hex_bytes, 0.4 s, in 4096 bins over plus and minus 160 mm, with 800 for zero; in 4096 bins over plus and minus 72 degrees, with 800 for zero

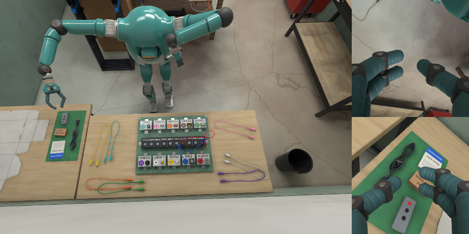R -782 984 480, 18 58 -79, -75 -44 -50, 21, tips 0 -20 146, 12 19 147, -12 18 146. L 13 923 788, 17 97 20, -44 -11 89, 16, tips 0 17 145, 12 -16 146, -12 -16 147. Base. Camera 1951, -1 93 38, 100 1 0

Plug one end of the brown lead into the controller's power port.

800800800800800800D4E80080080080080080080080080081A77F81F8118167EFDFC8008008008008008008008008007FB800800
